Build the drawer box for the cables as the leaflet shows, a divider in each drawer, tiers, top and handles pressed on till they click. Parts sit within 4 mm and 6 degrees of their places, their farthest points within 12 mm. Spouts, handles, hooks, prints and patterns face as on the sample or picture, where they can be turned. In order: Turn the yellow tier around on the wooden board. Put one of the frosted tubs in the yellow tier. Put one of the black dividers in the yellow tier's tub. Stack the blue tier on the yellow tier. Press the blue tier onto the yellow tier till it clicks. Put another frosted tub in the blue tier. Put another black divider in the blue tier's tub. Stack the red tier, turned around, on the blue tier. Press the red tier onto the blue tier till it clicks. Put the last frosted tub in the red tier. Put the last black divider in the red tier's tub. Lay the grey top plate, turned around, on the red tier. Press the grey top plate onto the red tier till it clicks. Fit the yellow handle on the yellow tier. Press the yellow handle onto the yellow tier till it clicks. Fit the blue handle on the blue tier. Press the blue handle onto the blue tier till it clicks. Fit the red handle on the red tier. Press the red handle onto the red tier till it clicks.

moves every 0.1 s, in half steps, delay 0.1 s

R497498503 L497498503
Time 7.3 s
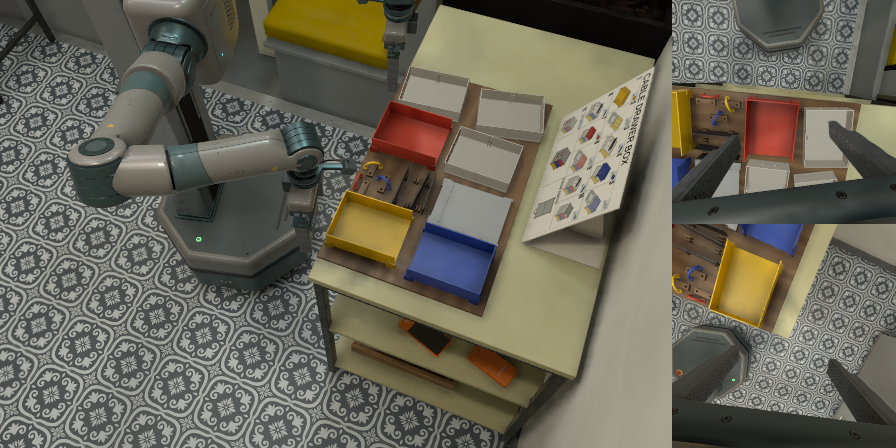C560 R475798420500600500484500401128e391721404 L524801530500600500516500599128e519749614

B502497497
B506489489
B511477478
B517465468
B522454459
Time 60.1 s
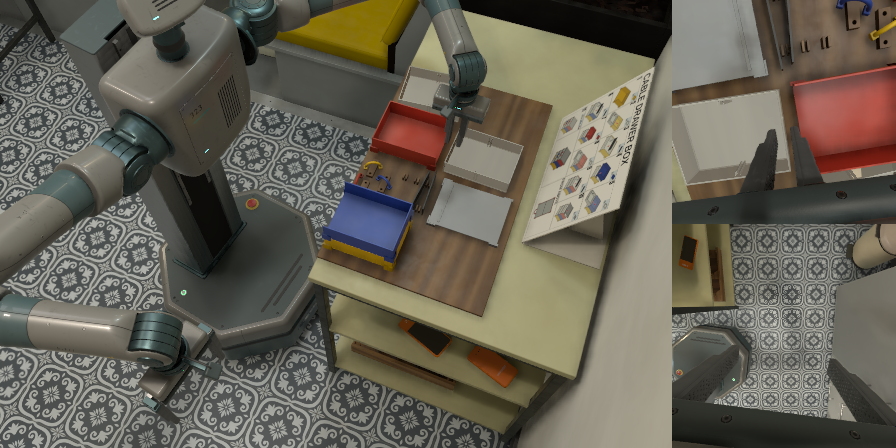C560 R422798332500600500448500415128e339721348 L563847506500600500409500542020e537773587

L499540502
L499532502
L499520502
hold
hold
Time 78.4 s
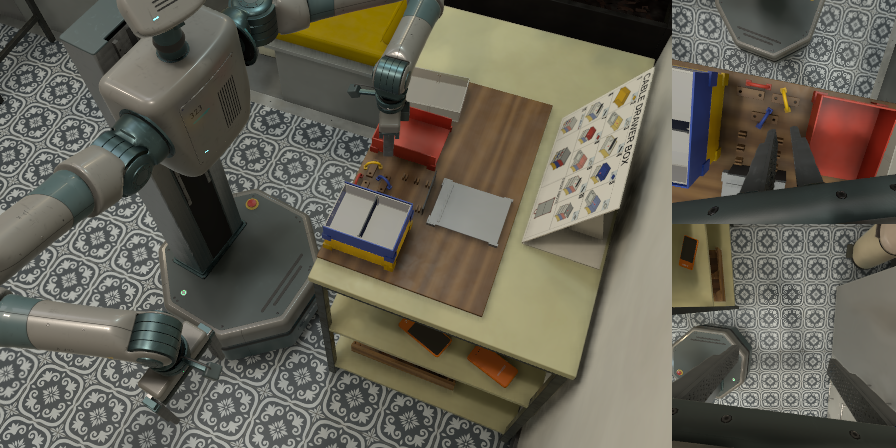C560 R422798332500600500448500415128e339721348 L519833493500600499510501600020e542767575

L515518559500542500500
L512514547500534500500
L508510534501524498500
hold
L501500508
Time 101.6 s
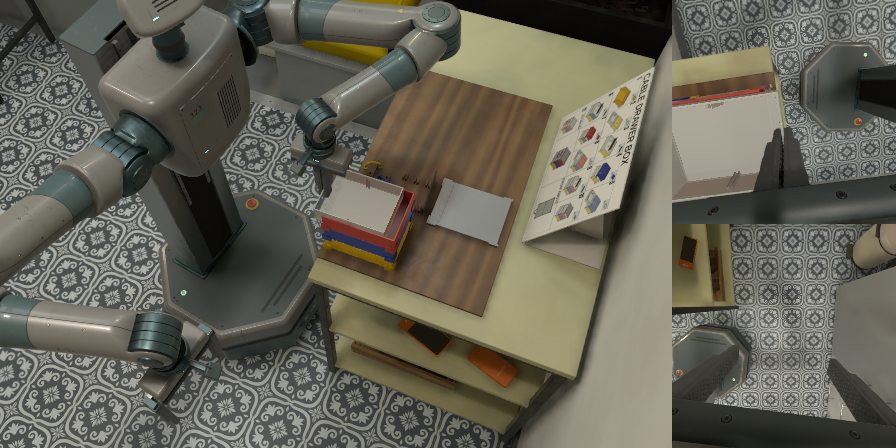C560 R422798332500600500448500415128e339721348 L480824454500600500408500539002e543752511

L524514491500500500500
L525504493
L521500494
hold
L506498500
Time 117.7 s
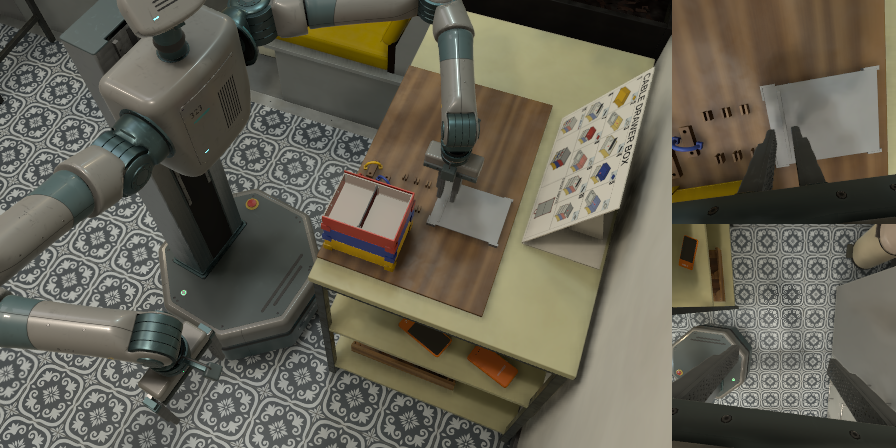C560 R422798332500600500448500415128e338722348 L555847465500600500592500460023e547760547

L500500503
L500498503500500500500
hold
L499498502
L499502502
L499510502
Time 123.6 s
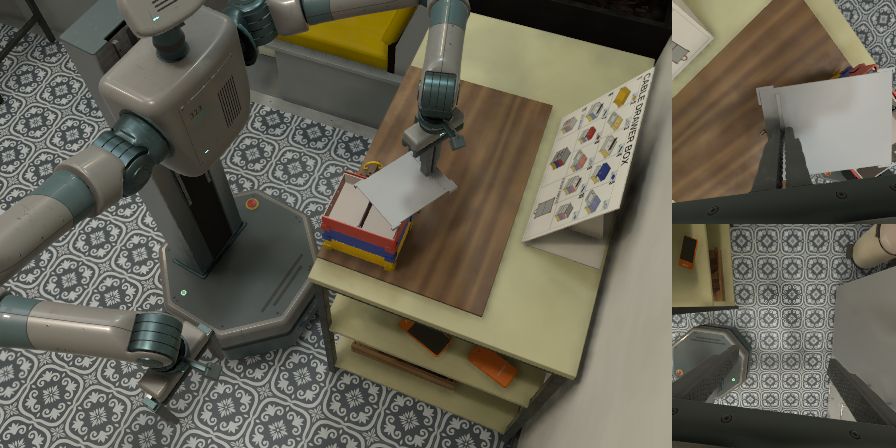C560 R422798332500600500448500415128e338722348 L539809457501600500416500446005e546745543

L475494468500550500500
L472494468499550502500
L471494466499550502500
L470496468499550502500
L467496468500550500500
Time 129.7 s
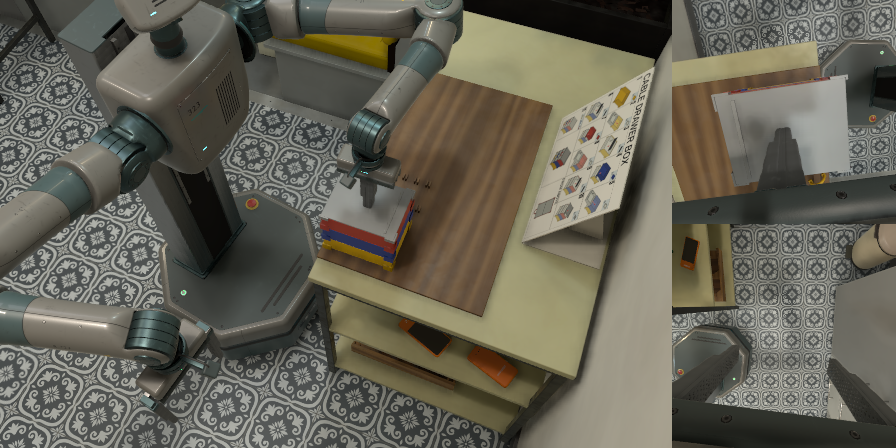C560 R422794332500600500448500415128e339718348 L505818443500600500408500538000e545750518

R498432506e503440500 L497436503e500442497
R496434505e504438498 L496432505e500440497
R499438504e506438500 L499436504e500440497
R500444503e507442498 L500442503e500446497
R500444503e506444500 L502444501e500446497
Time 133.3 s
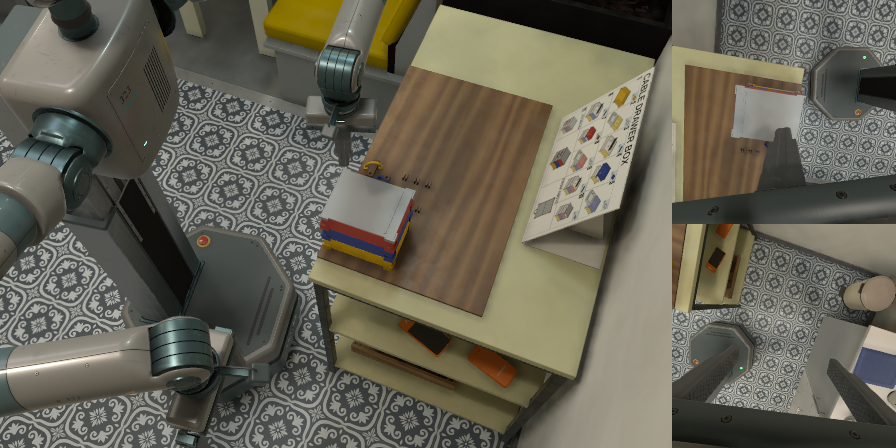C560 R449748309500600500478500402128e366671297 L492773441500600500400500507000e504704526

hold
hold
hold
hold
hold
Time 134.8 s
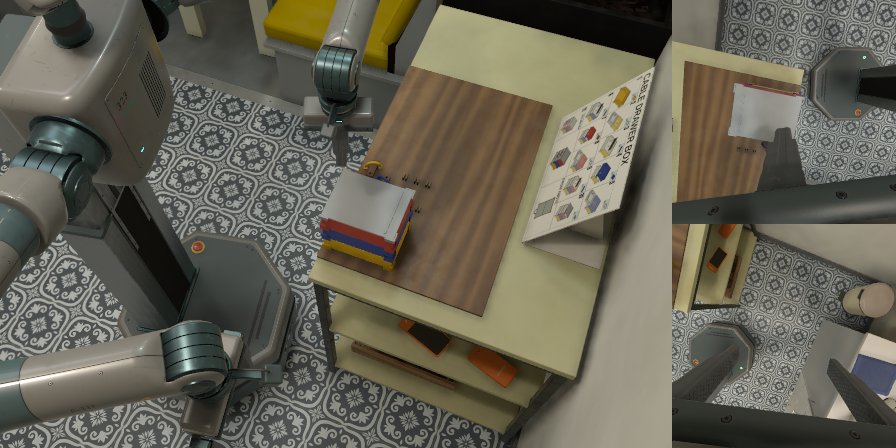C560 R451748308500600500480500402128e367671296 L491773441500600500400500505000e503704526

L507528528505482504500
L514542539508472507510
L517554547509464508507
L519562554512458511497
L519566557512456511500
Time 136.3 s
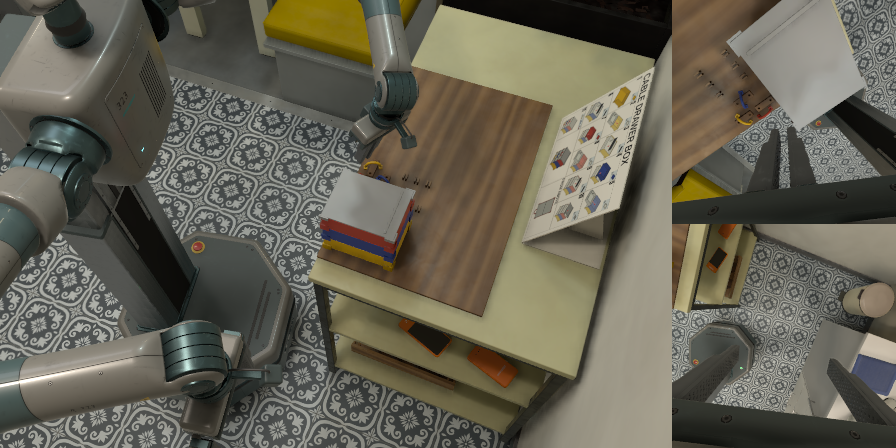C560 R451748309500600500480500402128e367671296 L503807469473596512427488432011e500725541

L520566553514456512500
L521568555512456511500
L520566553512454511503
L519566554512454511500
L520566553512456511500
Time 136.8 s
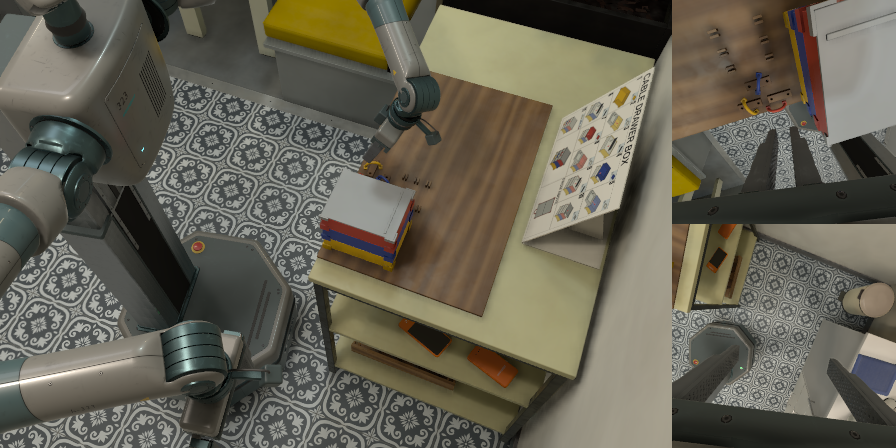C560 R451748308500600500480500402128e367671296 L507821479461592510454490412018e497733546

L520566553512456511500
L522566551513456509504
L520562550513458509500
L517558544511462509500
L514544536508472507500
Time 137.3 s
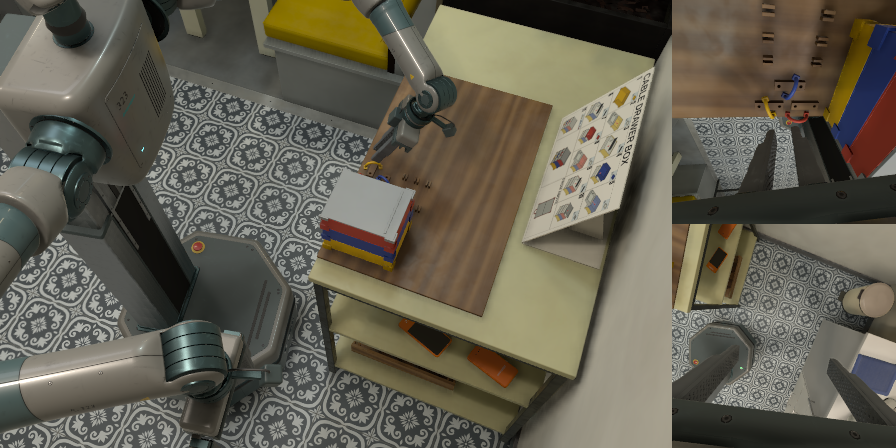C560 R451748309500600500480500402128e367671296 L512835489452587504484496401022e495741547

L509530524506480505500
L505514512
L502506507
hold
hold
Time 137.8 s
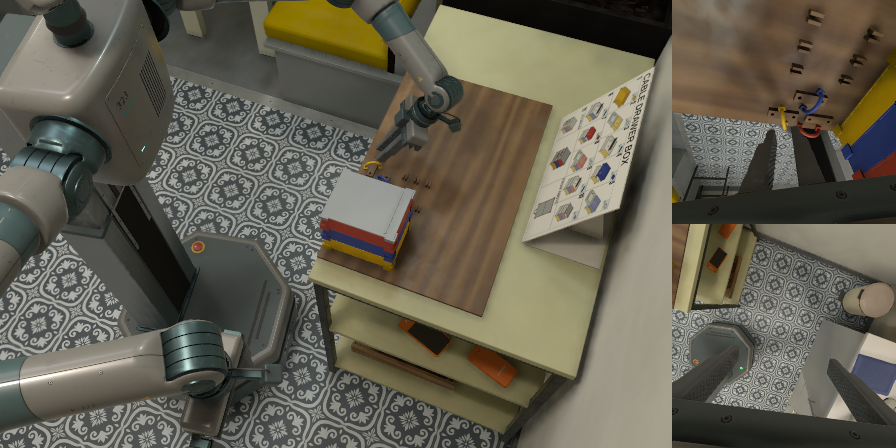C560 R451748309500600500480500402128e367671296 L514842494448585501499500400022e494745546

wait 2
R496500502500502500500
R493504502503504500500
R490508499504508501500
R486514498507512501500
R481520497509514502500
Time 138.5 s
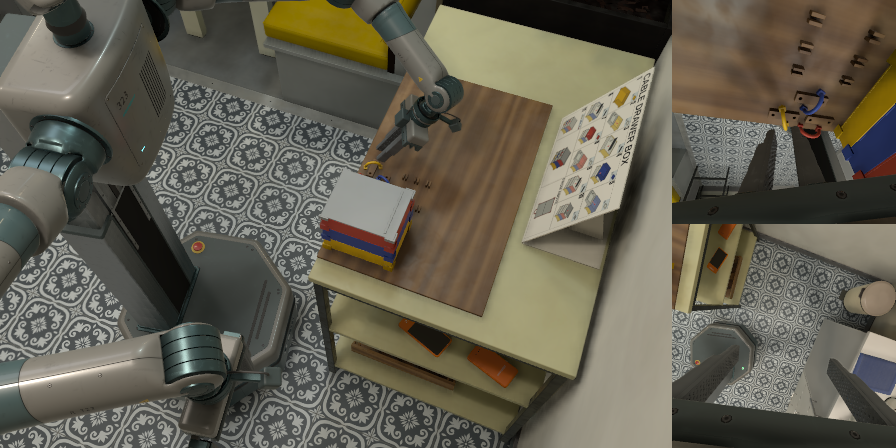C560 R450749308500600501478501402128e366672295 L514842494448585501499500400022e494745546

R479526497511518502500
R476532497514522502500
R474540499516524503500
R472546502520526504500
R472554505522528506500
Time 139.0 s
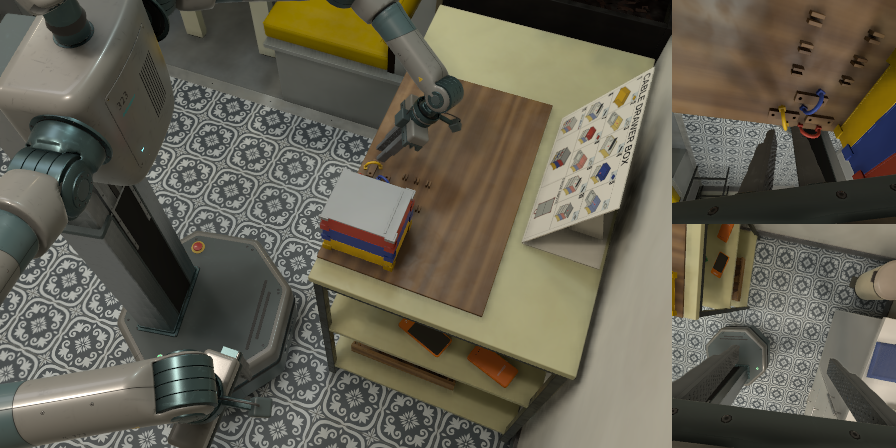C560 R446755307499599510465509407128e362680293 L514842494448585501499500400022e494745546

R474560512523530507500e486572482
R477564517525532508500e489582482
R482568524526532510500e493588483
R488572529529530509500e498600485
R495574536530528511500e503604487
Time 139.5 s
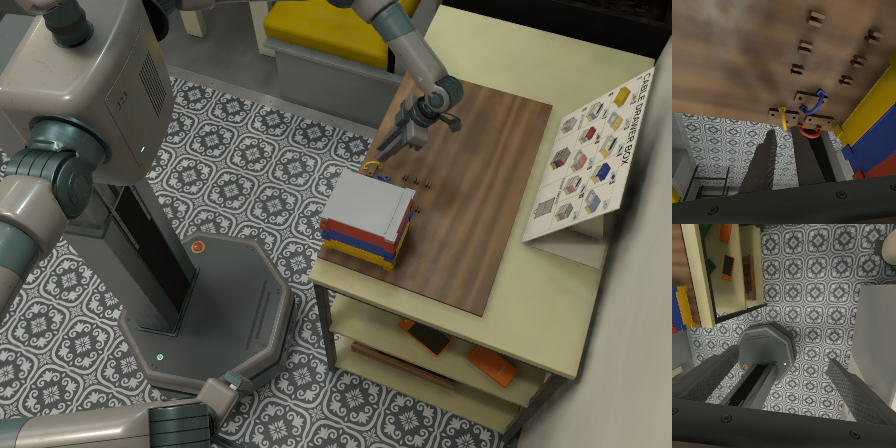C560 R442767309498596527446522419128e358696289 L514842494448585501499500400022e494745546

R506576542530526511500e512616489
R517576547529524509500e521626492
R532574552529522507500e530632497
R546570554527518505500e541632502
R563566558527516502500e554634508
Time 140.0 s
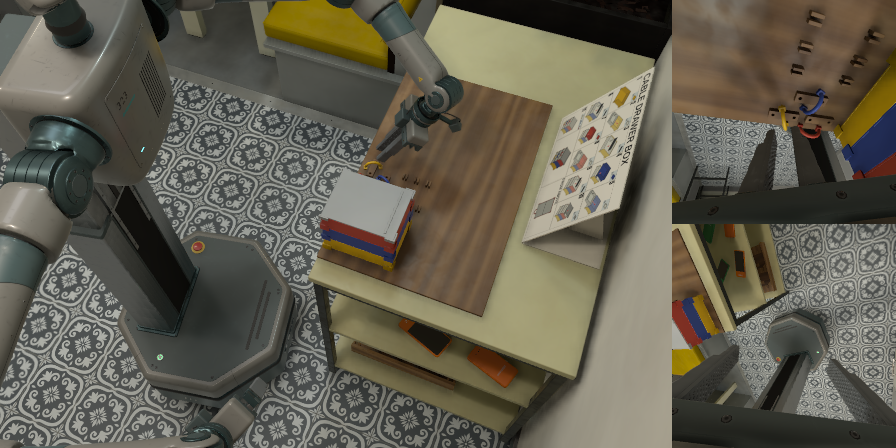C560 R445785318499587550429534439128e361722287 L514842494448585501499500400022e494745546

R576562562526512501500e570630514
R591558566523510499500e581622520
R600554571521508497500e592612525
R609548579518506497500e603604532
R615542587518504497500e613594538
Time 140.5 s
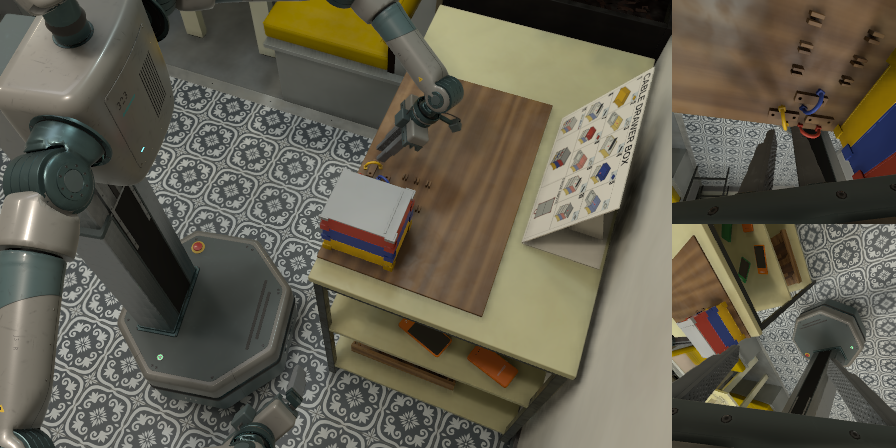C560 R461796329503578563424543451128e373742290 L514842494448585501499500400022e494745546

R621534598515500498500e625584546
R625526607515498498500e632572552
R625518615513496498500e639562560
R623508624510494498500e642548566
R621500632507492498500e645534571
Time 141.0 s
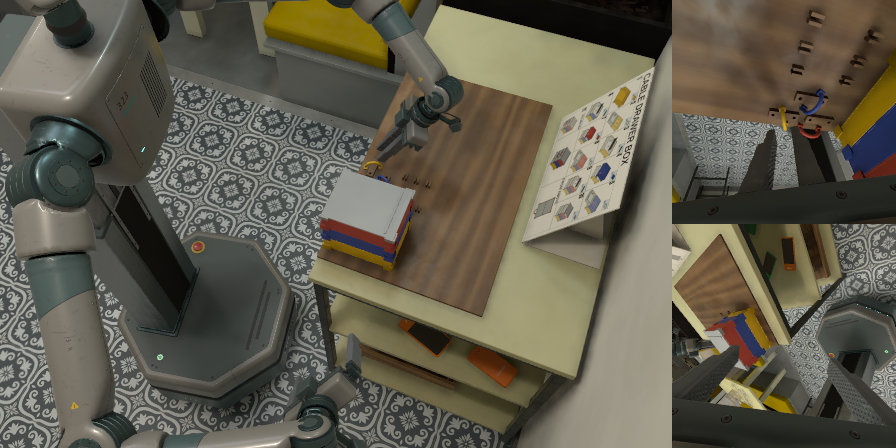C560 R486804349503569572425549456128e398759299 L514842494448585501499500400022e494745547

R617490637504490498500e645522577
R613484641501488498500e646508583
R604478642498488499500e643496588
R594476644496486499500e638484592
R583476642491484498500e632474595
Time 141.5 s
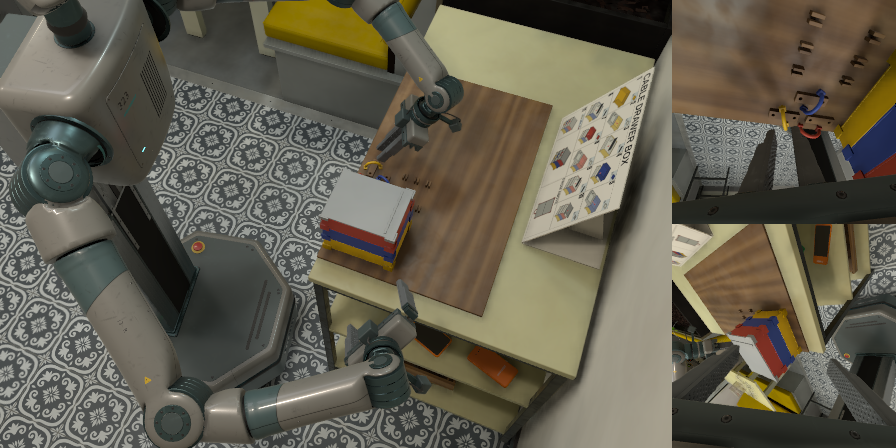C560 R512803379496567574429551451128e432762318 L514842494448585501499500400022e494745547

R571480640487482499500e624466598
R558484634482482500500e617460600
R546490626477480499500e607454602
R536496614474480499500e599452603
R528500602470478498500e589446602
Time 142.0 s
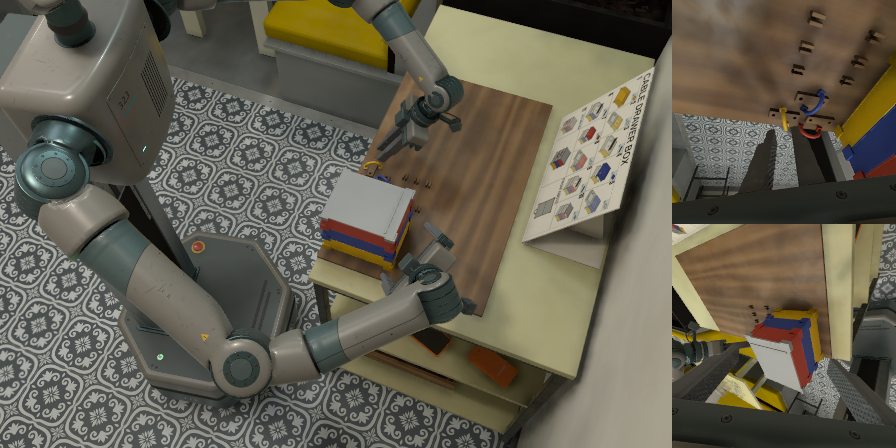C560 R525800404488573567435545439128e452756333 L514842494448585501499500400022e494745547

R520504587467480498500e580446600
R515506574464480498500e572442597
R513508562463480497500e560446595
R510506549464482495500e554448590
R510504538466482494500e547452586
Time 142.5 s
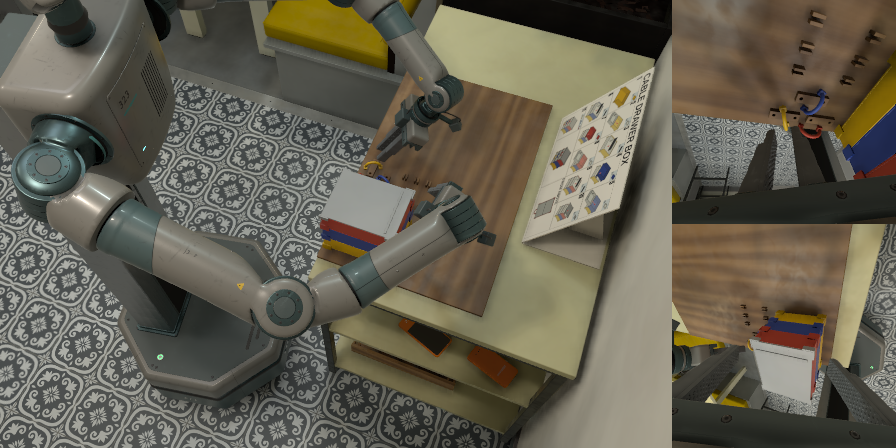C560 R530801423479586546446529421128e468745353 L514842495448585501499500400022e494745547

R509500529467486495500e539452580
R510498522468486494500e532458576
R510496516471488493500e527460569
R509494511474490493500e521468561
R508494507478492494500e518470553
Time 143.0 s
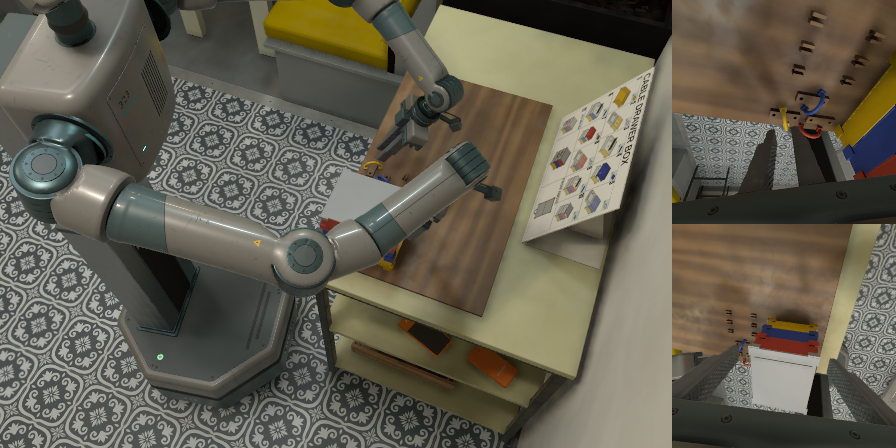C560 R533802429479595522456511411128e475736367 L514842495448585501499500400022e494745547

R507492504481494494500
R505492504486494495500
R502494501490496496500
R500494500494498498500
R498496499
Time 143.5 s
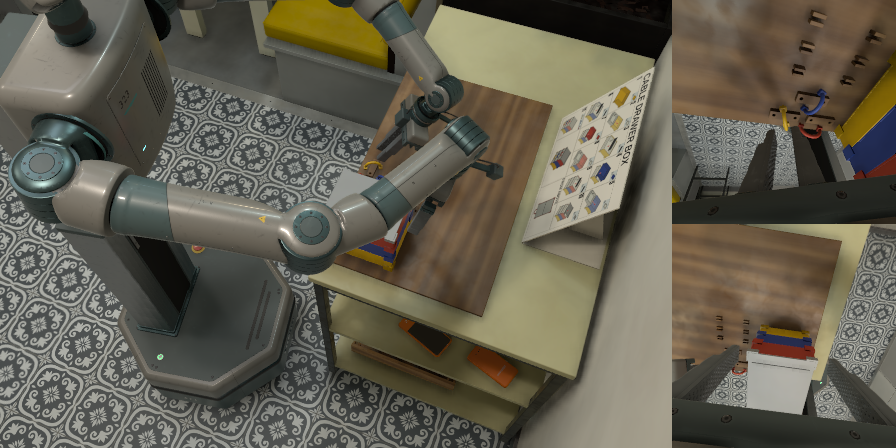C560 R535801431481598508461500408128e478731375 L514842495448585501499500400022e494745547

hold
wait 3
R494498498
R493496499
hold
R494496498
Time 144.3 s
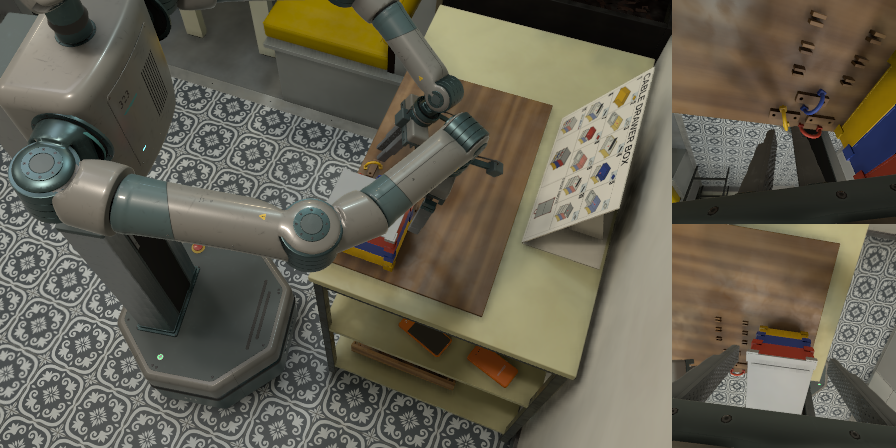C560 R535800431482598508461500408128e478731375 L514842495448585501499500400022e494745547

hold
hold
hold
L493506496501498498500
L488514495
L483526495
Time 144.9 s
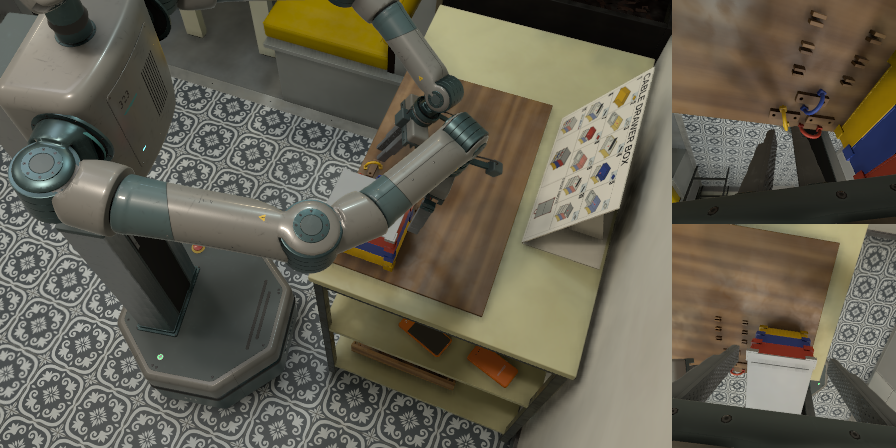C560 R535800431482598508461500408128e478731375 L514842494448585501499500400022e494746547

L480534496498498499500
L476538497
L476536497
L477530499
L480524498
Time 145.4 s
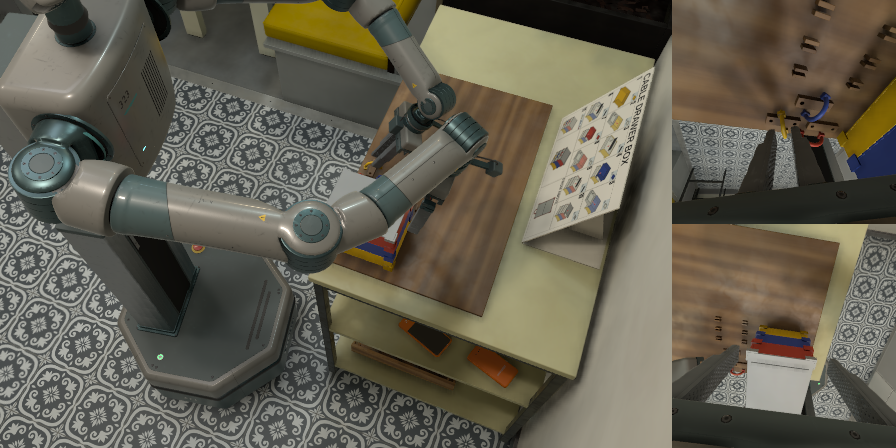C560 R535800431482598508461500408128e478731375 L510849494448586500500500400022e492749547

hold
hold
hold
L498498499500500500478
hold
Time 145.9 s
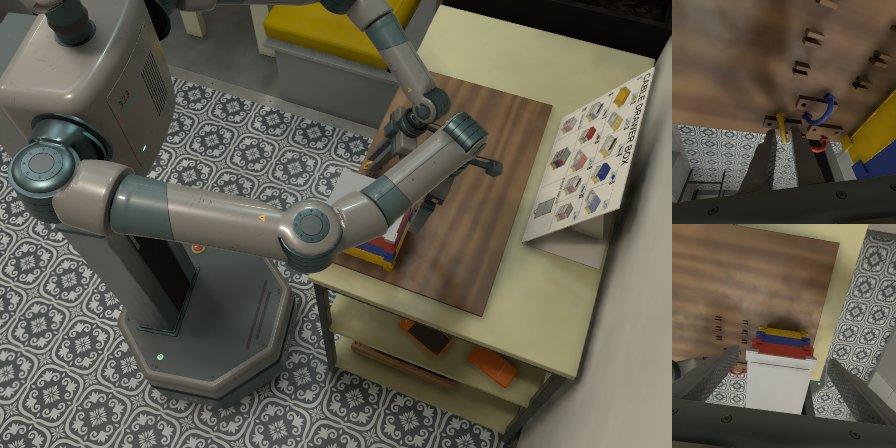C560 R535800431482598508461500408128e478731375 L508852494449586500500500400022e492751547

hold
hold
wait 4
L495498496
hold
hold
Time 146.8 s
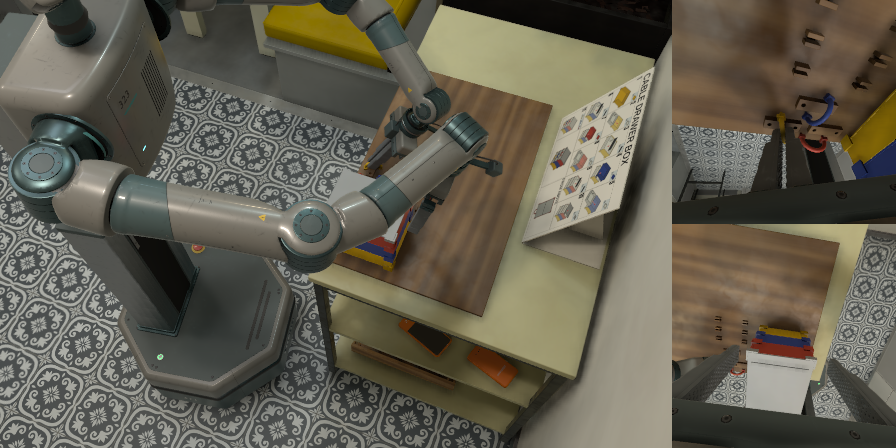C560 R535800431482598508461500408128e478731375 L508852494448586500500500400006e492751547

hold
hold
R496510499500500500490 L497484500
R494524500500500500465 L497468500
R492548501 L494444500498498499500
R492566501500500500476 L490430499494496495500
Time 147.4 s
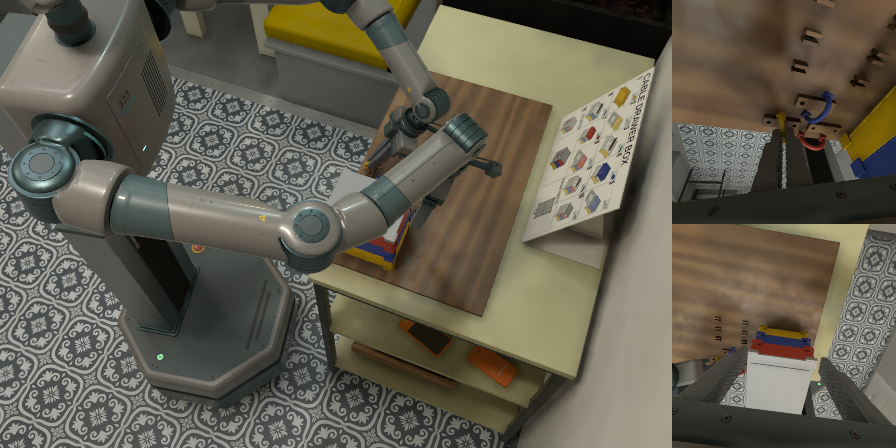C560 R535802431481598508461500408092e478731375 L508851494449586500500500400006e492750548

R490578499 L477432501484490488500e480456578
R489586501500500500492e493546520 L466440502475482483500
R489586504e492544522 L455450503467478479500
R489586504e492544525 L453452502463476478500
R490586502e489548528 L455454500462476477500
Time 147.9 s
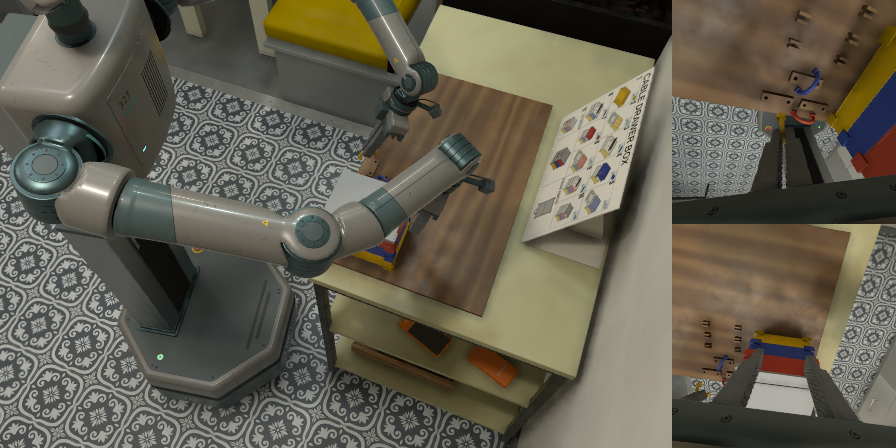C560 R533818431481598508461500408060e476740377 L504839494457589486508488401006e486741565

R490588499e489550530 L455456500462474477500
R490588499e488548532 L457460494462474477500
R489588501e487548536 L457468489462476477500
R490586502e487544542 L459478480460476476500
R490582502 L460490473460476476500
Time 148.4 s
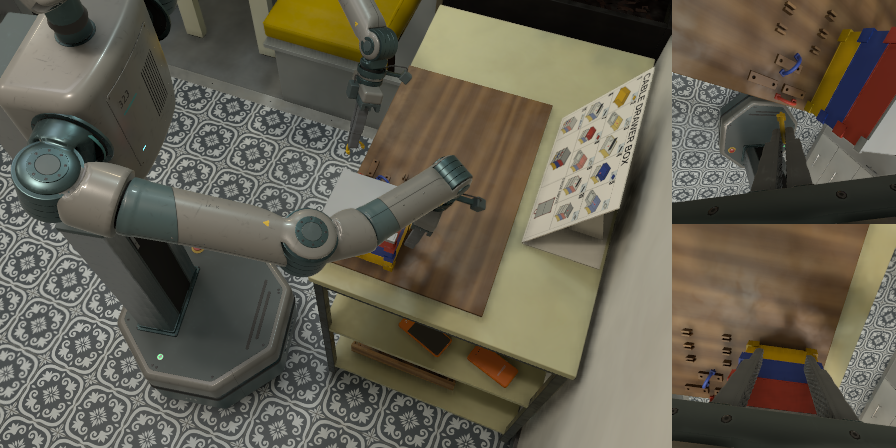C560 R532836432481598508461499408060e474750382 L495831494477587456520460410006e468738589

R492570501 L461498466462476477500
R492552501 L462500461463476475500
R494530498500500497500 L463500460463474475500
L464500463463476475500
L467498468467478479500
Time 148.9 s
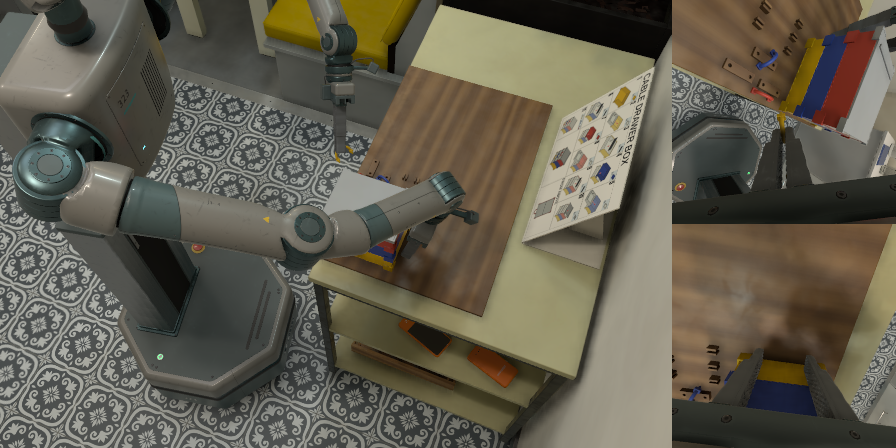C560 R531850432481598508461500408060e472757388 L488830488501574433525435428006e453739599

L473498473473482482500
L476498476478486486500
L477498477479488487500
L479500476481490488500
L480502477484490488500
